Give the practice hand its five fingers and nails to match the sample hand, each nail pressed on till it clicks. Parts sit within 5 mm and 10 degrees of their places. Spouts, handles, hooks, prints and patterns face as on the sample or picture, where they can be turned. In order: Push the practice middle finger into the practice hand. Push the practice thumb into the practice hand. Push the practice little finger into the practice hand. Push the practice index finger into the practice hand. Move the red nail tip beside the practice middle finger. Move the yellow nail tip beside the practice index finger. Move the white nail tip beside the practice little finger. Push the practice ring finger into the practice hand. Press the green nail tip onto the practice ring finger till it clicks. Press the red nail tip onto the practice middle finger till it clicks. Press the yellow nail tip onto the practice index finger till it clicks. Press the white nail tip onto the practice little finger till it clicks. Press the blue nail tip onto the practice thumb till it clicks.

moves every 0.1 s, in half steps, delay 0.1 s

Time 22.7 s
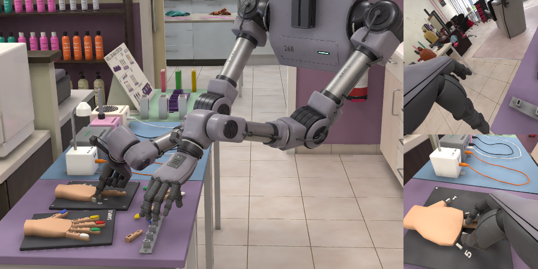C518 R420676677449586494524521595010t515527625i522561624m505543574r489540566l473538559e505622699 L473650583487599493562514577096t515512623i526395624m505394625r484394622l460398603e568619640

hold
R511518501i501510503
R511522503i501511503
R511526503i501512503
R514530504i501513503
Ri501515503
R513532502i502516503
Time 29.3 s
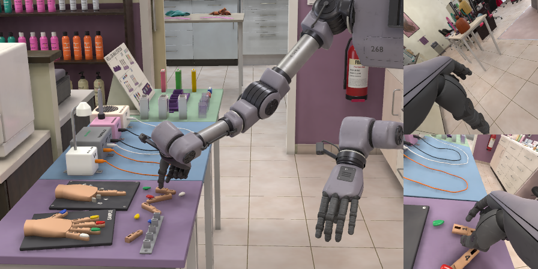C518 R468676687469594513551505586017t515524625i523570626m505543574r489540566l473538559e541613692 L566650554489599490543514589096t515512623i526395624m505394625r484394622l460398603e645619631

R501524504
R500512500
R500504500
hold
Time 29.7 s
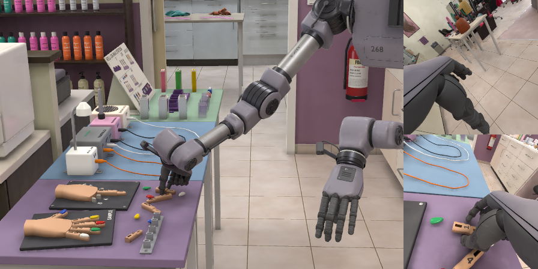C518 R469681688469594513551505586017t515524625i523570626m505543574r489540566l473538559e541612691 L566650554490599490543514589096t515512623i526395624m505394625r484394622l460398603e645619631

hold
hold
hold
R498500501
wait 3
R500500500t500502500i500497500
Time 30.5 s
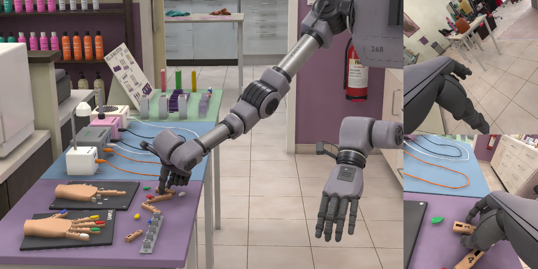C518 R468681688469594513551505586017t515524625i523570626m505543574r489540566l473538559e541612691 L566650554490599490543514589096t515512623i526395624m505394625r484394622l460398603e645619631

Rt500506500i500494500
Ri500494500
Rt500506500i500493500
Rt500505500i500494500
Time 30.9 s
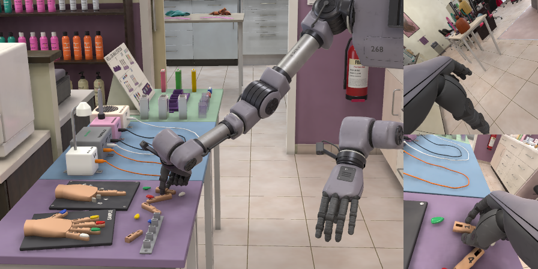C518 R468681688469594513551505586008t515530625i522563626m505543574r489540566l473538559e541612691 L566650554490599490543514589096t515512623i526395624m505394625r484394622l460398603e645619631

Rt500503500
Rt500505498i499494498m500500499
Rt501510497i499490496m500500497r500500497l500500498
R500498500t502514495i499487494
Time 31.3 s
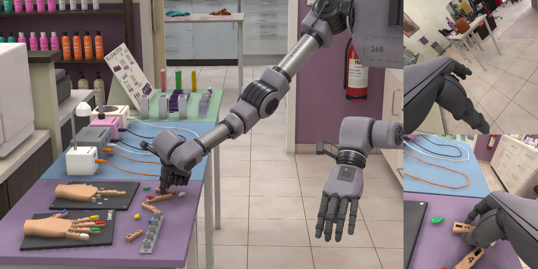C518 R468681688469594513551505586006t514531625i522561626m505543573r489540565l473538559e541612691 L566650554490599490543514589096t515512623i526395624m505394625r484394622l460398603e645619631

R500484500i499488495m500500497r500500497l500500497
R499468503t503514496i499487496m500500497r500500497
R496454508500496500500m500500497l500500498
R494450513500488500500m500500497r500500497l500500498
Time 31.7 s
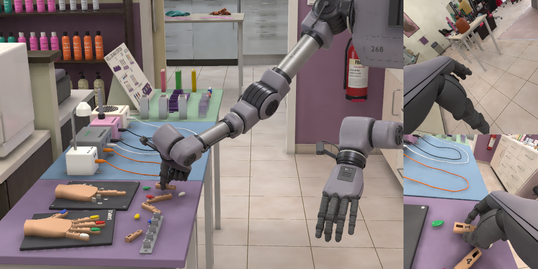C518 R468674689469594512550505587005t514532624i522561626m505543569r489540561l473538556e541615695 L566650554490599490543514589096t515512623i526395624m505394625r484394622l460398603e645619631

R490454526500474500500
R485464545500460500500i499486495m500500497r500501497l500501498
R480480557500450500500
R478492557500448500500m500500497r500501498l500501498
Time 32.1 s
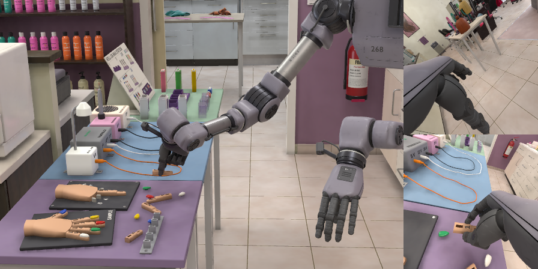C518 R465667697467594503525505597005t514532624i522561626m505543566r488541558l473539553e543621713 L566650554490599490543513589096t515512623i526395624m505394625r484394622l460398603e645619631

R482498543500458500500
R488500527500472500500m500501498r500501499l500501498
R495500510500486500500
R499500503
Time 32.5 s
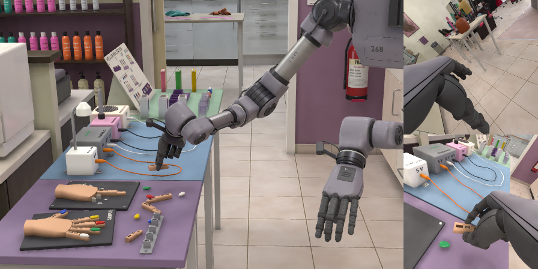C518 R462666703467594496502505600006t514532624i522561626m505544563r488542557l472540551e544622726 L566650554489599490543513589096t515512623i526395624m505394625r484394622l460398603e645619631

hold
hold
B501499500
B503493502
B508481507
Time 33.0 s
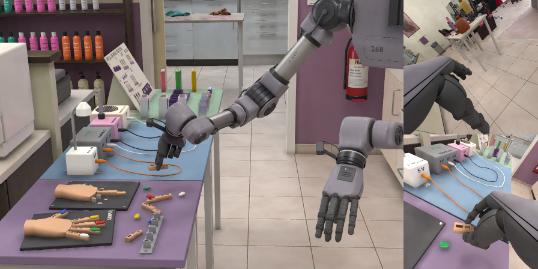C518 R462667703467594496502505600006t514532624i522561626m505544563r488542557l472540551e543622727 L566650554490599490543514590096t515512623i526395624m505394625r484394622l460398603e644619631

B514468511
B519457515
B522449517
B524446519
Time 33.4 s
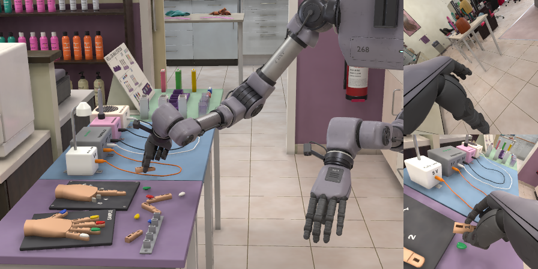C518 R446666698467594494498505600006t514532624i522561626m505544563r488542557l472540551e523622724 L555650553490599490539514591096t515512623i526395624m505394625r484394622l460398603e628619634

B524447518
B522450517
B518459515
Rt505513497r500501499l500501500 B513470511
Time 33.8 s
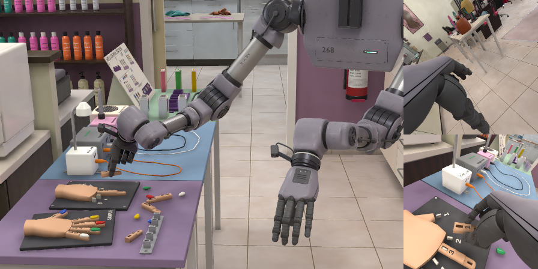C518 R420666690467594493493505600006t514532624i522561626m505544563r488542557l472540551e499622721 L538649551490599489534514593096t515512623i526395624m505394625r484394622l460398603e608619636

B508482506
hold
hold
Rt502514496
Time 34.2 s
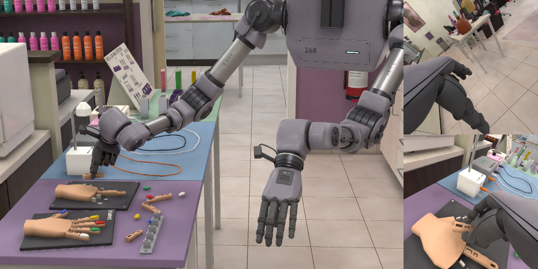C518 R414666688468594492491505599006t516531625i522561626m505544563r488543556l472541551e494622720 L533650550491599489533514594096t515512623i526395624m505394625r484394622l460398603e604619636

hold
hold
hold
hold
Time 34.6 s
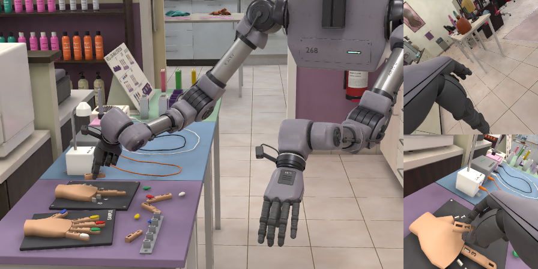C518 R414666688468594492491505599006t515531625i522561626m505544563r488543556l472541551e494622720 L534650550491599489533514593096t515512623i526395624m505394625r484394622l460398603e604619636

hold
hold
R495500510500488500500
R486500523500476500500
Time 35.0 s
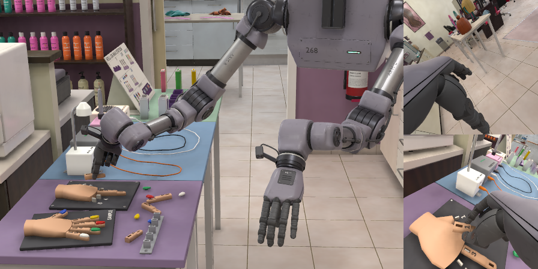C518 R414666688468594492490505599006t515531625i522561626m505544563r488543556l472541551e494622722 L534650550491599489533514594096t515512623i526395624m505394625r484394622l460398603e604619636

R476500543500462500500
R470502551500448500500
R470508551500446500500
R476518543498454501500
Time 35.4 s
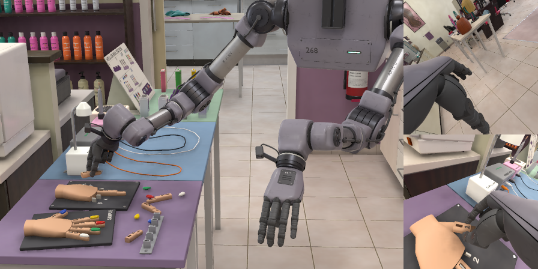C518 R409667697472594483459505591006t515531625i522561626m505544563r488543556l472541551e490615743 L534650550491599489533513594096t515512623i526395624m505394625r484394622l460398603e604619636

R484526528498468501500
R494528513500486500500
R499520503500496500500
hold
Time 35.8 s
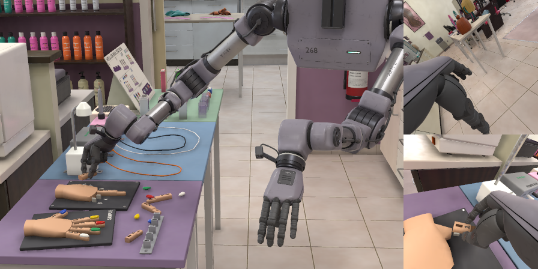C518 R407672701476594477443505582006t515531625i522561626m505544563r488543556l472541551e491612749 L534650550491599489533514594096t515512623i526395624m505394625r484394622l460398603e604619636

hold
hold
hold
hold
hold
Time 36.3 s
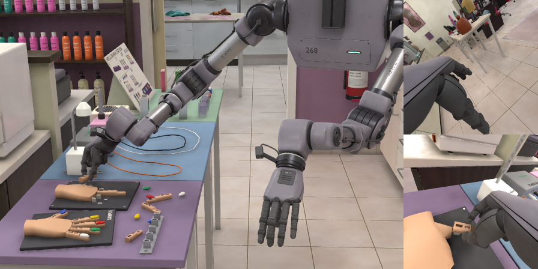C518 R406673702476594477442505582006t515531625i522561626m505544563r488543556l472541551e491612749 L534650550491599489533514594096t515512623i526395624m505394625r484394622l460398603e604619636

R502500499
hold
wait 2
R500502500500496500500
R500504500500492500500
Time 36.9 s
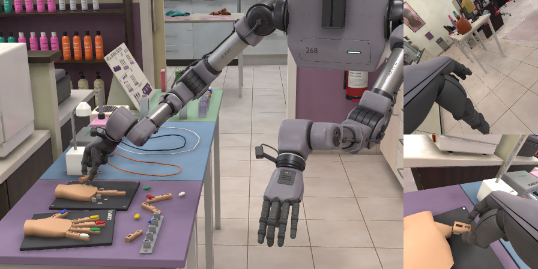C518 R407673701476594477442505581006t515531625i522561626m505544563r488543556l472541551e491612750 L534650550491599489533514594096t515512623i526395624m505394625r484394622l460398603e604619636

R498506501502490499500
R498506501503490501500
R499506498
R502508499500496500500t502514496
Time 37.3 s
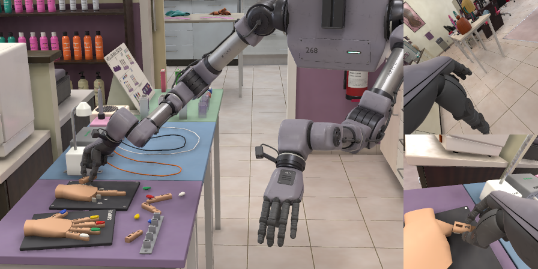C518 R407674701477594476437504577006t515531625i522561626m505544563r488543556l472541551e491612750 L534650550491599489533514594096t515512623i526395624m505394625r484394622l460398603e604619636

R500508500
R498506501
R500504500
hold
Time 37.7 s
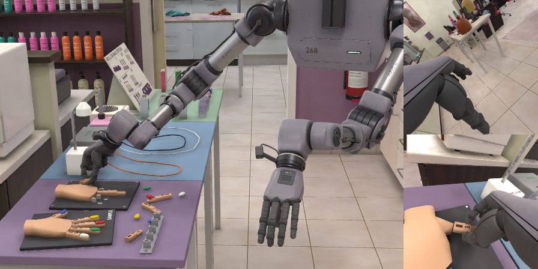C518 R407676701477594476436504577006t515531625i522561626m505544563r488543556l472541551e492613750 L534650550491599489533514594096t515512623i526395624m505394625r484394622l460398603e604619636

R500500500
hold
Rt502510497i499489496
Rt501503499i500496499
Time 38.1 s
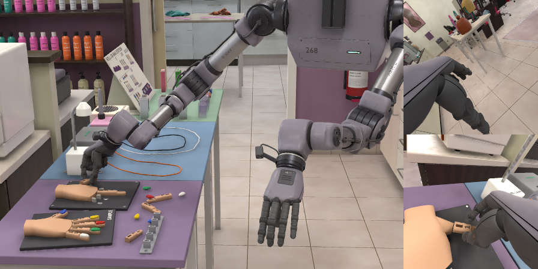C518 R407676701477594476436504577006t515531625i522561626m505544563r488543556l472541551e492613750 L534650550491599489533514594096t515512623i526395624m505394625r484394622l460398603e604619636

Rt500499500i500501500
hold
Ri500501500
Rt500499500i500501500
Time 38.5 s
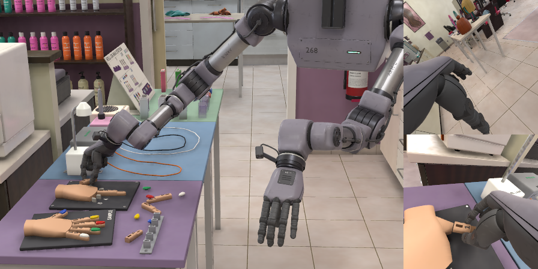C518 R407676701477594476436504577009t515530625i522563626m505544563r488543556l472541551e492613750 L534650550491599489533514594096t515512623i526395624m505394625r484394622l460398603e604619636

Rt500497500i500503500
Rt500494500i500505500m500499503r500499503l500499502
Rt500497500m500500506r500497506l501498505
Ri500502500m500500506r500497507l501498506
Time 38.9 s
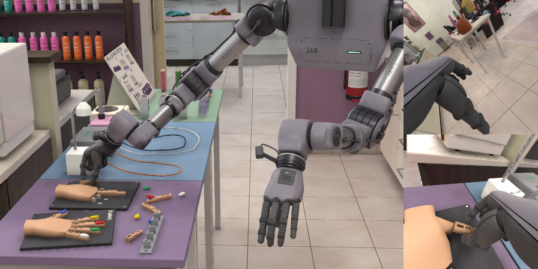C518 R407676701477594476436504577015t514525625i522567626m505544566r488542559l472539553e492613750 L534650550491599489533514594096t515512623i526395624m505394625r484394622l460398603e604619636

Rm500500506r500498506l500498505
Rm500499505r500500504l500499503
R500498500m500500504r500500503l500500502
R500484500
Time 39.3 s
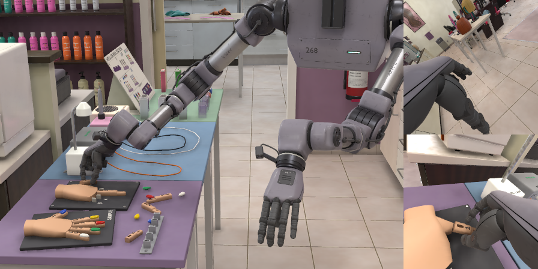C518 R407676701477594476436504577015t514525625i522568626m505543573r489540565l473538559e492613750 L534650550491599489533514594096t515512623i526395624m505394625r484394622l460398603e604619636

R501470496499500498500m500500501l500500501
R502476480494496489500
R504490465490492482500
R503504470491494484500
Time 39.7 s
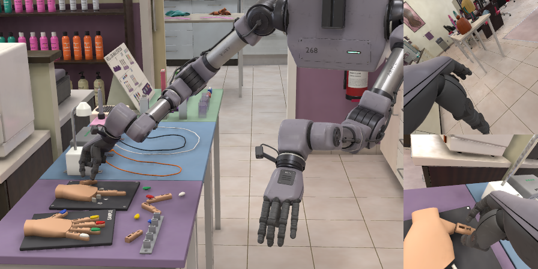C518 R407671697484595472434511574015t514525625i522568626m505543574r489540566l473538560e488609751 L534650550491599489533514594096t515512623i526395624m505394625r484394622l460398603e604619636

R503512484
R503516497497498497500
R504518499
R504518501500500500500i500500499
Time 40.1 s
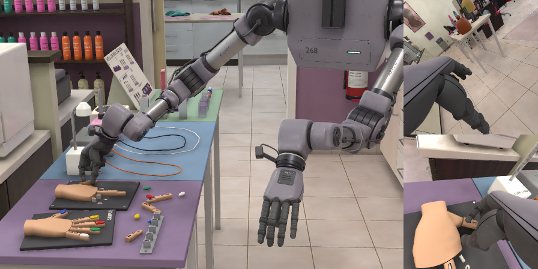C518 R408674695489594469433516573014t515525625i522567626m505543574r489540566l473538560e489610749 L534650550491599489533514594096t515512623i526395624m505394625r484394622l460398603e604619636

R506518500
R507518502
R509522503
R511524503
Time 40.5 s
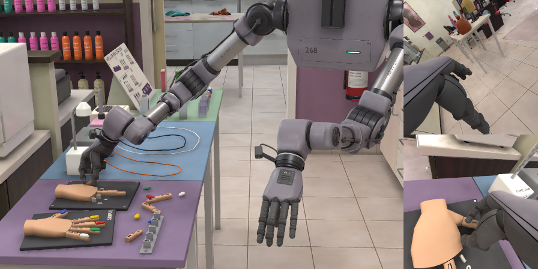C518 R408675695487594469433515573013t515525625i522564624m505543574r489540566l473538560e490612748 L533650550490599489533514593096t515512623i526395624m505394625r484394622l460398603e604619636

R513528502i500504502
R515528501i500506503
R517528501i501507503
Ri501509504
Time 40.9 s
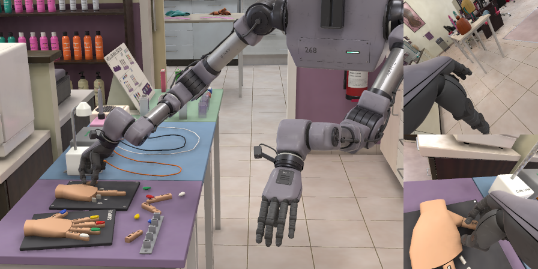C518 R408676695486594470433514573012t515525625i522562624m505543574r489540566l473538560e491612748 L533650550490599489533514594096t515512623i526395624m505394625r484394622l460398603e604619636

Ri501510504
hold
R517534501i501512503
R517538501i501513503
R520542502i501515503
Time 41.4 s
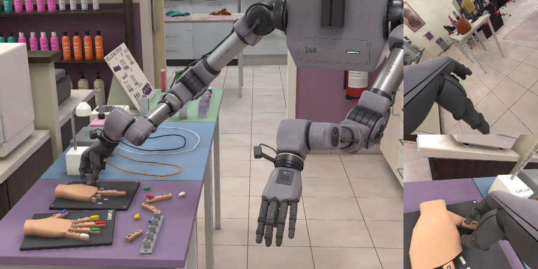C518 R407675696486594470433513573011t515526625i522561624m505543574r489540566l473538560e491612748 L533650550490599489533514594096t515512623i526395624m505394625r484394622l460398603e604619636

R521544502i501517503
Ri502518504
Ri502520504
Ri502521504
Ri502522504
R521540502i502523504
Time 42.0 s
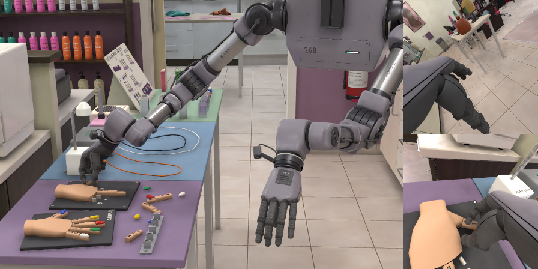C518 R407676695485594470433513573012t515526625i522561624m505543574r489540566l473538560e491613748 L533650550490599489533514594096t515512623i526395624m505394625r484394622l460398603e604619636

R517532501i502524504
R513520500i502524504
R506508500i502525503
R498498501
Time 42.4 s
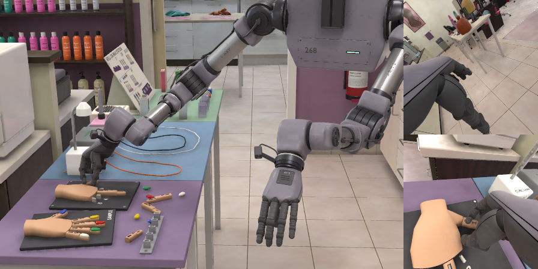C518 R408675695486594469433514573014t515526625i522566626m505543574r489540566l473538560e490612749 L533650550491599489533514594096t515512623i526395624m505394625r484394622l460398603e604619636

R501482502
R508466498i502520501
R521462479502500499500i501506500
R536466449i499486499
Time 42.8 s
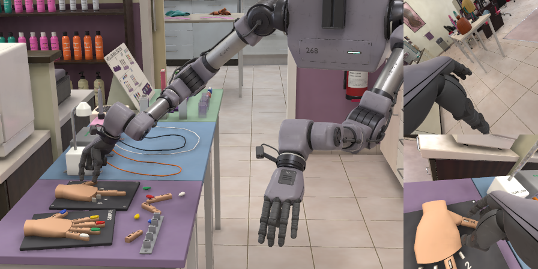C518 R410670694488595470434515573024t515526625i524587627m505543574r489540566l473538560e488608751 L533650550491599489533514593096t515512623i526395624m505394625r484394622l460398603e604619636

R548482420503498501500i498482499
R551494402505498503500i499486499
R554500393505498503500i499493499
R554502393
